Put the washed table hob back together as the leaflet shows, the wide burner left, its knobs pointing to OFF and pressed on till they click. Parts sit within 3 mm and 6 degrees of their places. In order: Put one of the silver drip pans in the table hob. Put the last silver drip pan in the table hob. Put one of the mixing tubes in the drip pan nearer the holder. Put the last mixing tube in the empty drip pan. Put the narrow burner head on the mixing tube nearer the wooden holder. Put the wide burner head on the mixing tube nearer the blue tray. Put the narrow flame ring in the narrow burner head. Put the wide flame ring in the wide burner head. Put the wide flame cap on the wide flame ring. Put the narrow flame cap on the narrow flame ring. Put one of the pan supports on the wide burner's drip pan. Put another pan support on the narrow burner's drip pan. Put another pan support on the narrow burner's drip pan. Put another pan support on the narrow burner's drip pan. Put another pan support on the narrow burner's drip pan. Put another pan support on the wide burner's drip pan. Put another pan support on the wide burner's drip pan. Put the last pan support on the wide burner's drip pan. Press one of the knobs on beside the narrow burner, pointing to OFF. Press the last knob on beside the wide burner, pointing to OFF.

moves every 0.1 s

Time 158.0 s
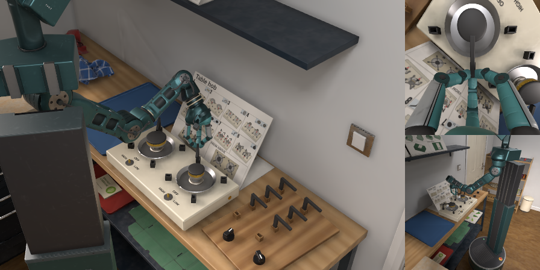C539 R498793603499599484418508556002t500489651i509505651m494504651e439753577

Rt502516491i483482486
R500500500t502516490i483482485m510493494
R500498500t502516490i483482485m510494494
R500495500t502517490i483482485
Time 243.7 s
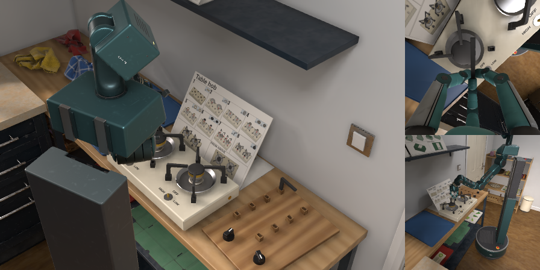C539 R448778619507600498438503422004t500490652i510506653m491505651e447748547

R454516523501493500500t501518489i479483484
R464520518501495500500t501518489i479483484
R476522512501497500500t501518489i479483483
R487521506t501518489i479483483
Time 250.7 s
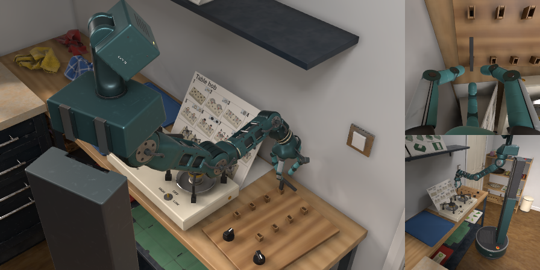C539 R573803575500600500400500491037t500473652i523513652m477513652e507746529

hold
hold
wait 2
R499500501
hold
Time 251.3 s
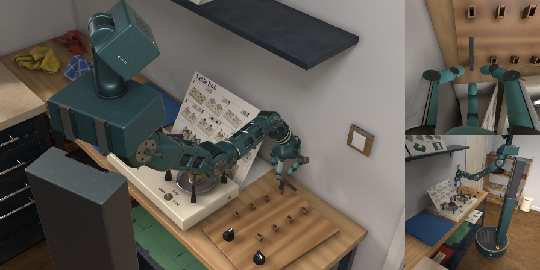C539 R573803576500600500400500491037t500473652i523513652m477513652e507747529

hold
hold
R501504500t500505500i496498500m504498500
R502509501
R501513501i496498500m504498500
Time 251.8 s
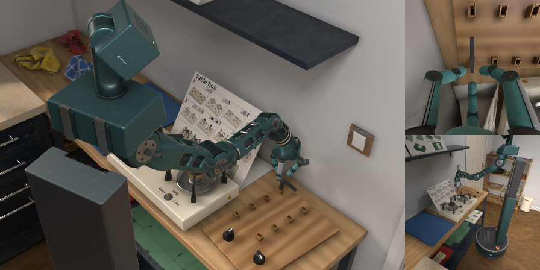C539 R573806576500600500400500491030t500477652i520512652m480512652e507746529

R500515500t500505500i496498500m504497500
R500514500t500504500i496498500m504497500
R500510500t500504500i496498500m504497500
R500505500t500505500i496498500m505497500
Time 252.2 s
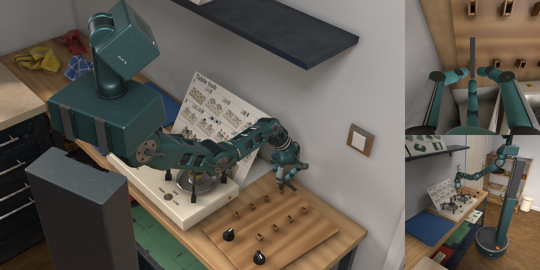C539 R573811576500600500400500491020t500482652i516510652m484509653e508745530

Ri496498500m505497500
Rt500505500i496498500m505497500
Rt500505500i496498500m505497500
Rt500505500i496498500m505497500
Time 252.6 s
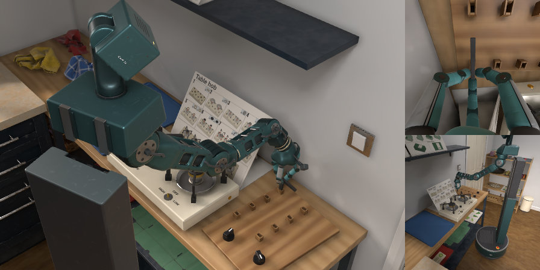C539 R573811576500600500400500491010t500487652i513507652m489506653e508746530

Rt500505500i496497500m505497500
Rt500503499i496498498m504497498
Rt500508495i489494493m511494492
Rt500513492i482490488m518490487
Rt500515491i481489487m519489486
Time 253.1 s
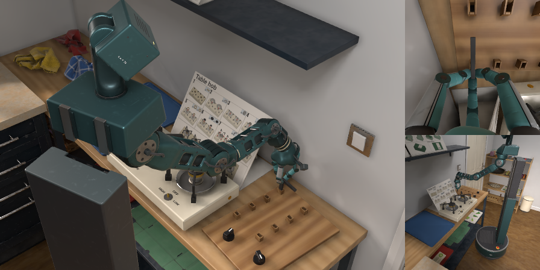C539 R573811576500600500400500491006t500489652i511506652m491505652e508746530

hold
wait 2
R501495499
R501492499
R501489500501500499500t500515491i481489487
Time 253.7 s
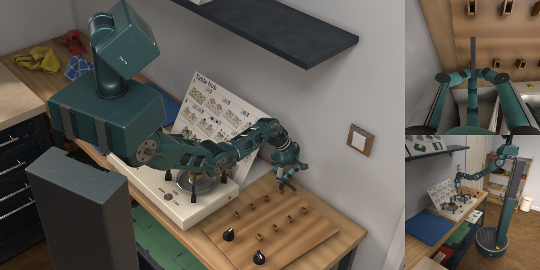C539 R573810576500600500400500491004t500490652i510506652m492504652e508746530

R500488500i480488487m519489487
R499489499i481488487
R499487500500501500500t500510495i487492492m512493493
R498480500501505499500t500511494i486491491m512493492
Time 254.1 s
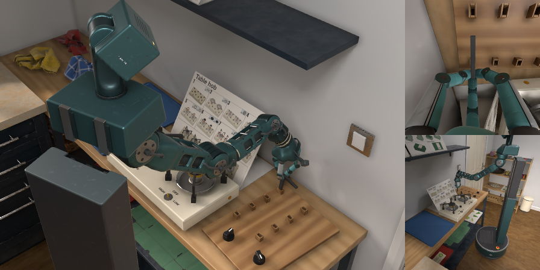C539 R573806576501600501400501491003t500490652i510506652m493504651e507747529

R494471500502511498500t500513493i483490489m514492491
R484463498504522496500t500515491i481488487m516491489
R474460496507531494500t500516491i481488487m517490488
R464466495512536493500i481488487
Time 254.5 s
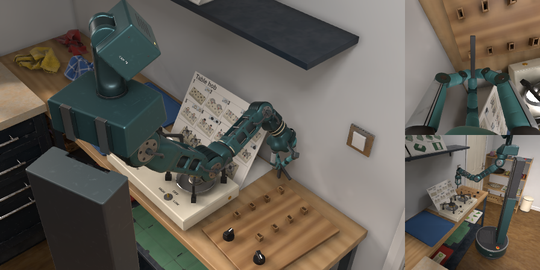C539 R570793575506600505401505514003t500490652i510506652m493504651e502751529

R458475494517537492500i481488486
R456485493521537492500i481487486
R457492493525536493500i481487487
R459497493529534495500i481487487
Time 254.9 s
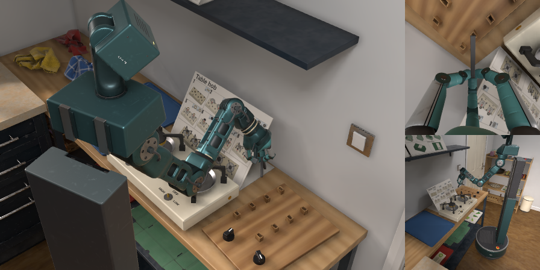C539 R551783573527592527426502568003t500490652i510506651m494504651e488762523

R461499493533532496500i481487487
R463501494535529499500i481487487
R463502495537527503500i481487487m516490489
R463502497538524508500i481487487
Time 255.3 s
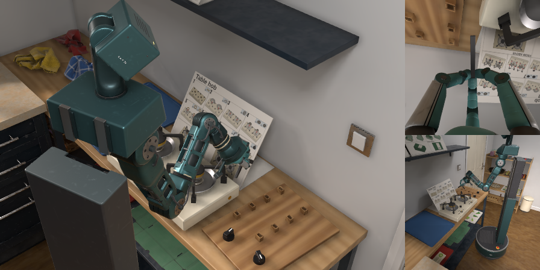C539 R536783571547571553460464584003t500490652i510506652m494504651e474772509

R463502498538522513500i481487487
R463501500535521520500i481487487
R462501502531519527500i481486486
R462501504528517532500i481486486
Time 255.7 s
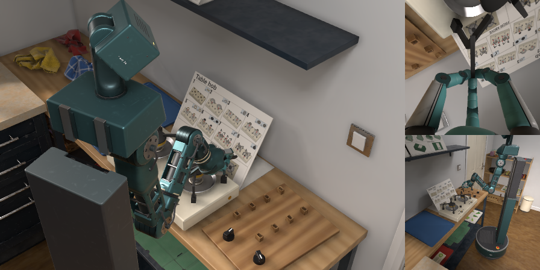C539 R521783571550553568500421562003t500490652i510506651m494504651e466776496

R462501506525516535500t501516490i481486486
R462500508523515537500t501516490i482486486
R462500510521514538500t501516490i482486486m516491489
R462499512516515540500t501516491i482486486
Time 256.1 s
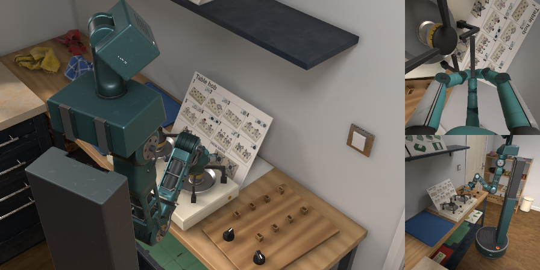C539 R505783574540553575553420528003t500490651i510506651m494504651e463776490

R462499514510516542500i482486486
R464498517502517541500i482486486
R465499519495517540500i482486486
R466498521489519538500t501516490i482485486
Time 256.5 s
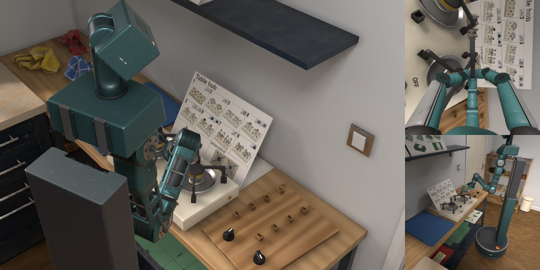C539 R489783580524568569592461506003t500490651i510506651m494504651e465776495

R466499522485521535500t501516490i482485486
R464499524482523530500t501516490i482485486
R462500525479525527500t501516490i482485486
R460501526478526522500t501516491i482485487m515491490
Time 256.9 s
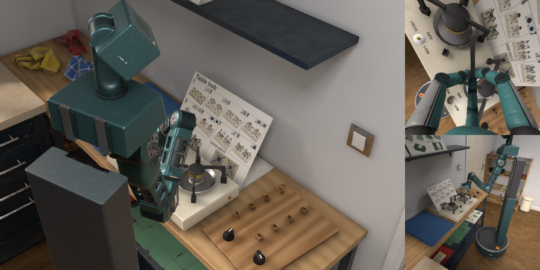C539 R474783589508590543597502477003t500490651i510506651m494504651e469772511

R460504525478525516500t501516491i482485487m515491490
R463508522481521511500t501516491i482485486m515491490
R470511518485516506500t501516491i482485486m515491490
R481513512489510503500t501516491i482485486m515491490
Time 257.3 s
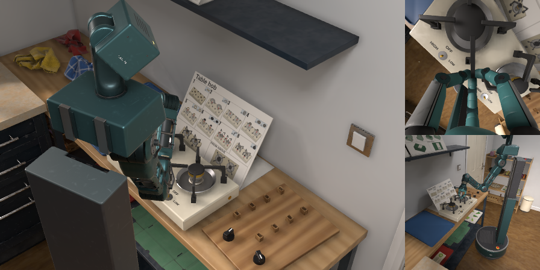C539 R458787597501599514585507447003t500490651i510506651m494504651e465767525

R491513505493505501500t501516491i482484486m515491490
R498509501t501516490i482484486
Rt501516490i482484486
Rt501516490i482484486m514491490
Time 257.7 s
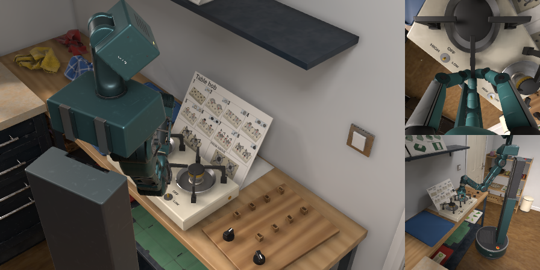C539 R456791598501600507582504443003t500490651i510506651m494504651e464766527

Rt501516490i482484485m514491490
Rt501516490i482484485m514491490
Rt501516490i482484485m514491490
Rt501517491i482484486m514491491
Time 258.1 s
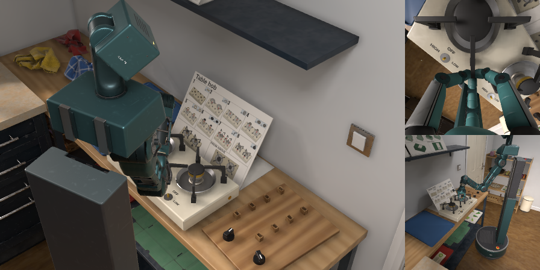C539 R456791598501600508582504443003t500490651i510506651m494504651e464766526

R500503498503500499500t501517491i482484486m514491491
R499507497505500499500t501517491i482484486m514491491
R499509497504500499500t501517490i482484486
R500508499t501517490i482484486
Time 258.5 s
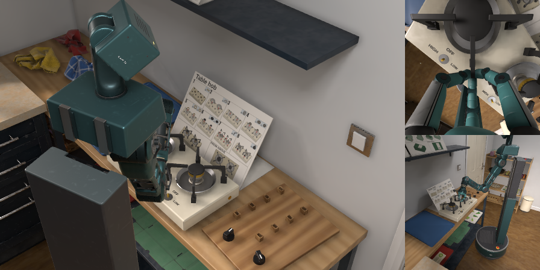C539 R456794598502599513582505444003t500490652i510506651m493504651e463768523

R500505500t501517490i482484486m514491491
Rt501517490i482484486m514491491
Rt501517490i482483486m514491491
Rt501517490i482483486m514491491
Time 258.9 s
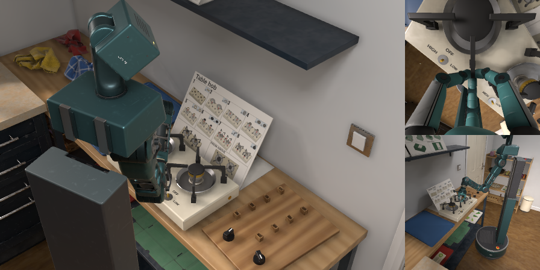C539 R456795598502599513582505444003t500490652i510506651m493504651e463768522

Rt501517489i482483485m513491491
R500500500t501517489i482483485m513491491
R500502500t501517489i482483485m513491491
R500506500t501517490i482483485m513491491
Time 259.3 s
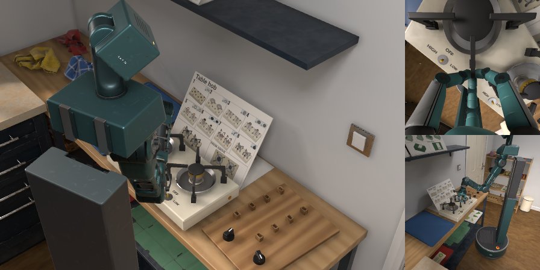C539 R456795598502599513582505444003t500490651i510506651m493504651e463768522

R500510500t501517490i482483485
R500509500t501517490i482483485m513492491
R500507500t501517490i482483485m513492492
R500503500t501517490i482483485m513492492
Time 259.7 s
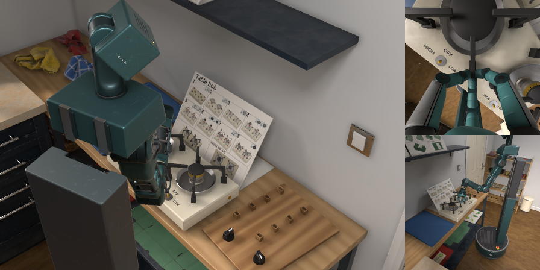C539 R456799598502599512582505444003t500490651i510506651m493504651e463769520

Rt501517490i482483485m513492492
Rt501517490i482483485m513492492
Rt501517490i482483485m513492492
Rt501513492i485488489m510494494
Rt500505498i495495497m503498498
R500499500t500499500i501500500m499500500
R500498500t500499500m499501500
R500498500t500498500i501501500m498501500
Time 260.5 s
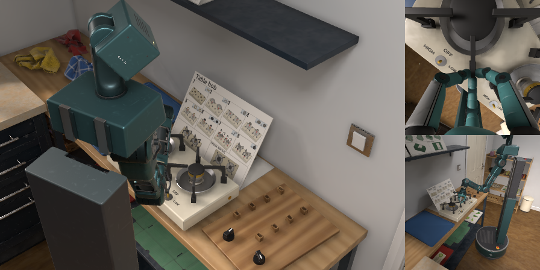C539 R456798598502599513582505444007t500488652i512507652m492505652e463769520

R500498500t500498499i501501499
R500497500t500495499i505503499m493504500
R502490497t500488500i510506500m488507501
R504484493500501500500t500484501i514508501m484509501
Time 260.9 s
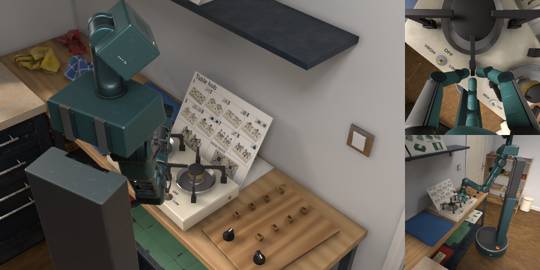C539 R456796597502599513582506444017t500483651i516509651m487508652e463769521

R511486482499502500500t500481501i517510501m482510501
R518492469499503500500t500484500i515509500m484509500
R526496456499504500500t500489500i509505500
R531497448498505500500
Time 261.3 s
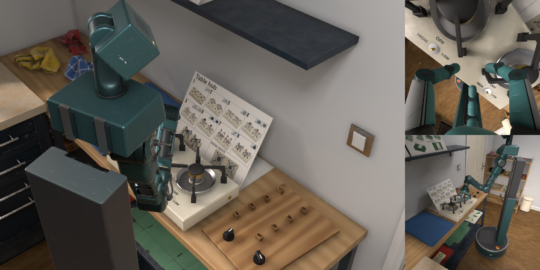C539 R463792586503599512580505440058t500462652i533519652m468518652e465771514

R534499446498507500500m497502500
R535500446499508499500
R536501449500509499500
R537501452500511499500
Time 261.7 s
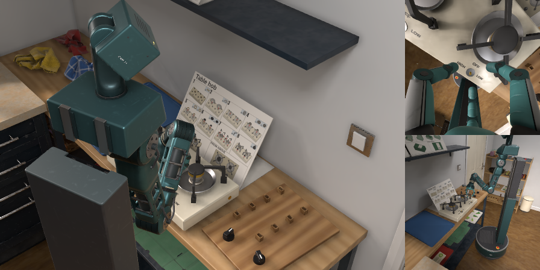C539 R477792564504599512573505432062t500460652i534519652m466520652e466775498

R538501456501513498500
R539501459502514498500
R540501462502514497500
R542501464502515497500
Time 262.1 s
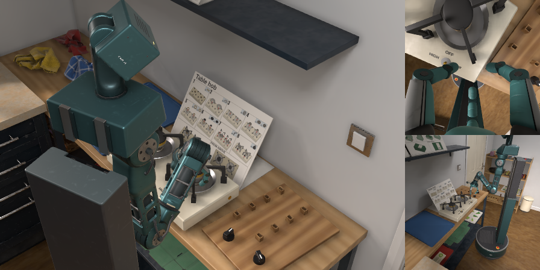C539 R494792547508599514559507420062t500460652i534519652m466520652e462777488

R544502465501517497500
R545505466499518498500
R544514468497517501500
R542524471495515504500
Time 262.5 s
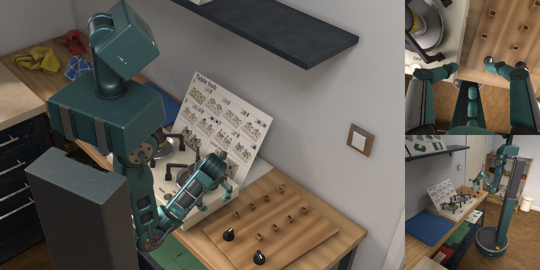C539 R511794533512599512538506408062t500460652i534519652m466520652e463777486

R535535477494511506500
R526541484493507507500
R515541491494503506500
R508535496496501504500
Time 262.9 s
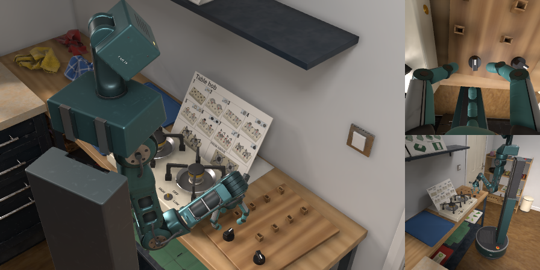C539 R522808526504600503527502404062t500460652i534519652m466520652e467776487

R503527498498500503500
R501519499498500502500
R500510500
hold
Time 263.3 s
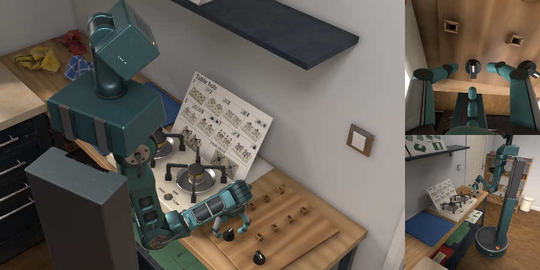C539 R523818525500600500527500404062t500460652i534519652m466520652e467776487

hold
hold
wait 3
R501504499500499500500t500505500i496498500m504498500
R501509499500498500500
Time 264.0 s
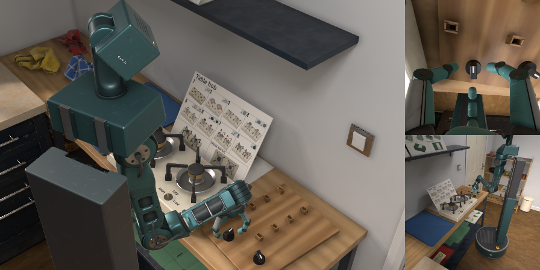C539 R523819525500600500528500404061t500461652i533519652m466520652e467776487

R501514499m504498500
R501516499t500505500i496498500m504498500
R500514500i496498500m504498500
R500510500t500505500m504498500
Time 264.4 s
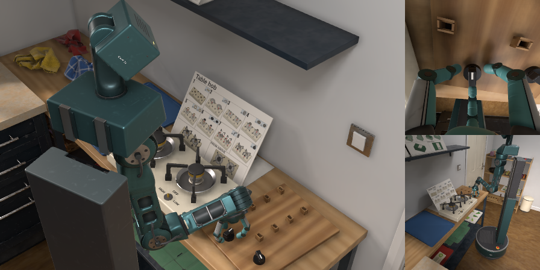C539 R523825525500600500529500404049t500468652i529516652m471517652e467776487

Rt500504500i496498500m504498500
Rt500504500i496498500m504498500
Rt500505500
Rt500504500i496498500m504498500
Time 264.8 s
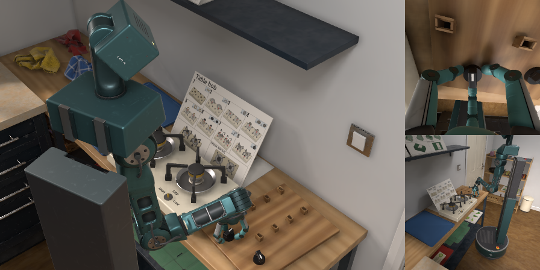C539 R523826524500600500529500404041t500472652i524514652m473515652e466776487

Rt500504500i496498500m504498500
Rt500499500i501500500m505497500
Rt500499500
hold
Rm506497500
Rm506497499
hold
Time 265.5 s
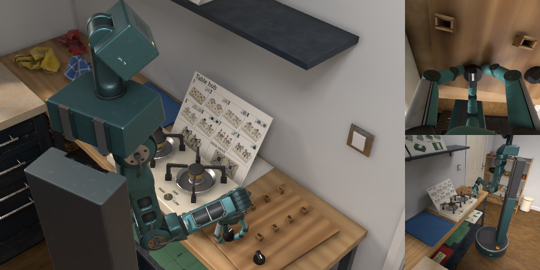C539 R523825524499600499529499404040t500473653i525514652m475514654e467776487

Rm507496499
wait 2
Rm507496499
hold
Rm507496499
Rm508496499
hold
Rm508495498
Rm509495498
hold
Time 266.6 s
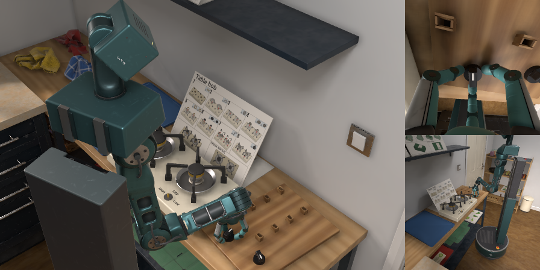C539 R523825524499600499529499404038t500473653i525514652m478513654e467776487

hold
Rm508496499
hold
hold
Rt500496500i502501500m493504498
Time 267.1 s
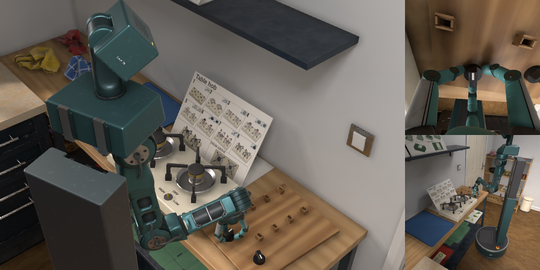C539 R523825524499600499529499404037t500473653i525514652m479512655e467776487

R502502502t500490500i507504500m486508497
R502501502t500488500i509505500m482510496
R501497501m483510497
R500490500t500494500i505503500m494504500
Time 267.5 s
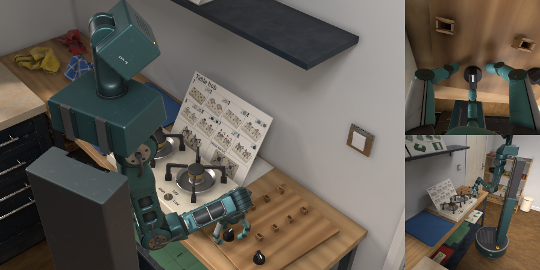C539 R524825525500600500529500404064t500461653i533519652m462522651e467776487

R499483499t500498500m501500501
R499483500m504498502
R500486500m504498501
hold
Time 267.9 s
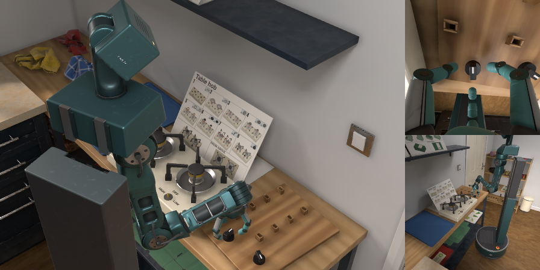C539 R523819525500600500529500404064t500460653i535520652m464521652e467776487

hold
R500500500
hold
hold
hold
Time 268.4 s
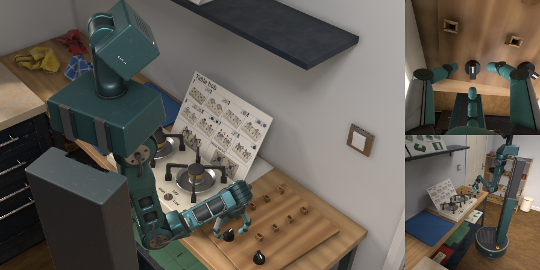C539 R523818524500600500529500404063t500460653i535520652m466520652e468776487

R500504500500499500500t500505500i496498500m504498500
R500509499
R500514499500499500500t500505500i496498500m504498500
R500516499t500505500i496498500m504498500
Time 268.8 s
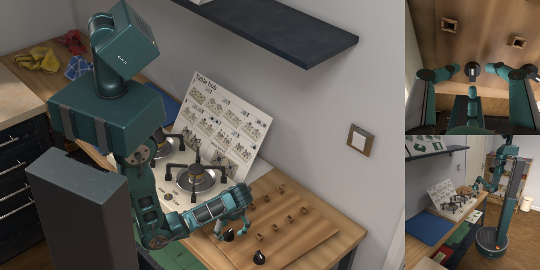C539 R523821524500600500530500405055t500464653i531518652m469518652e467776487

R500514499t500505500i496498500m504498500
R500510500t500505500i496498500m504498500
R500505500t500505500i496498500m504498500
Rt500505500i496498500m504498500
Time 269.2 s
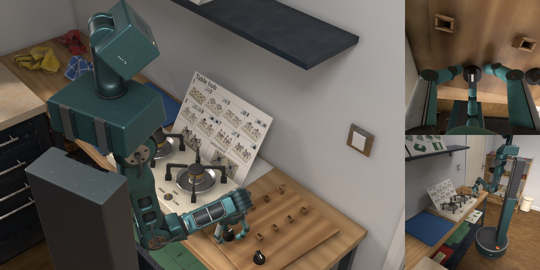C539 R523826524500600500530500405046t500470653i527516652m473516652e467776487

Rt500506500i496498500m504498500
Rt500506499i496498500m504498500
Rt500507499i496498500m504498500
Rt500507499i496498500m504498500
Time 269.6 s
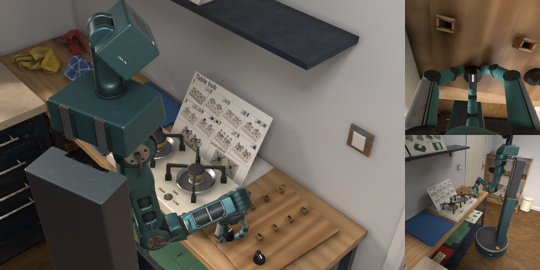C539 R523826524500600500530500405037t500474653i523514652m477513652e467776487

Rt500501500i501500500m501499500
Rt500504498i495497498m505497498
Rt500508496i489494495m510494495
Rt500511495i485491493m514492493
Ri486492494
hold
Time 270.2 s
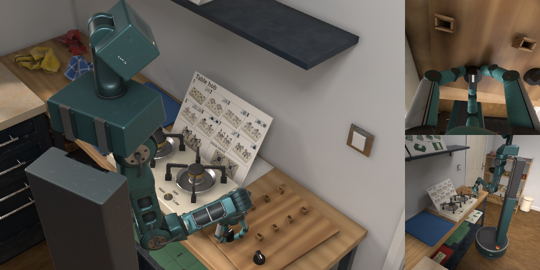C539 R523826524500600500530500405033t500476652i522513652m478512652e466776487

hold
R499489500500501500500
R498476500500502500500
R494461502500506500500
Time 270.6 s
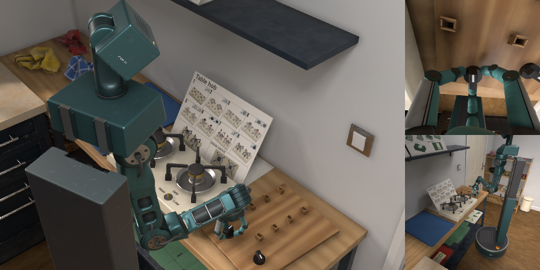C539 R523819524500600500528500404033t500476652i522513652m478512652e466776487

R487453505500509500500
R476457508500509500500
R465467511500508501500
R454481514500506501500
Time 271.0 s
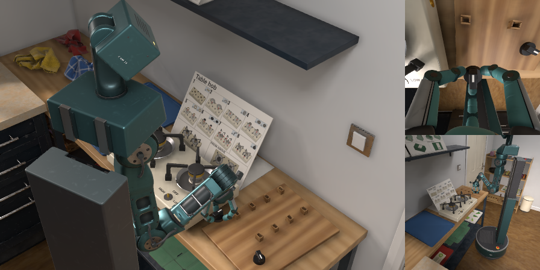C539 R512803528500600500516500401033t500476652i522513652m478512652e463777486

R448492518
R448499522
R453500526
R460500530
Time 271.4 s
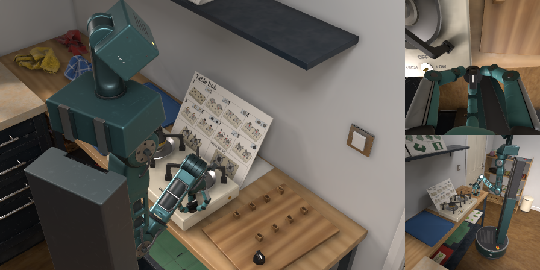C539 R491802537501600499515499401033t500476652i522513652m478512652e453776479

R464500533
R467501536501499501500
R470501537
R474503534501498500500
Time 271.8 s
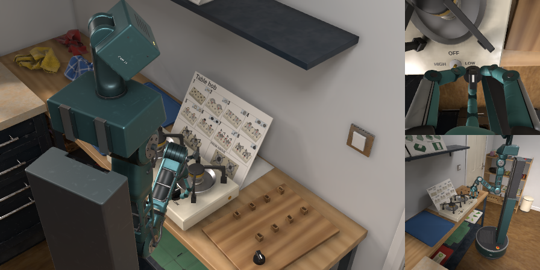C539 R478803552500600500516500401033t500476652i522513652m478512652e457777480

R478505529501498500500
R485508519501498501500
R492510511
R498507504m513494495
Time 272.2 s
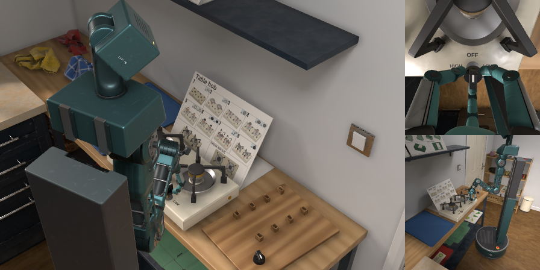C539 R472806559500600500518500402033t500476652i522513652m478512652e459777484

R500503501
hold
Rm513494495
Ri486493494m514494494
Ri486493494m514494494
Ri486493494m514494494
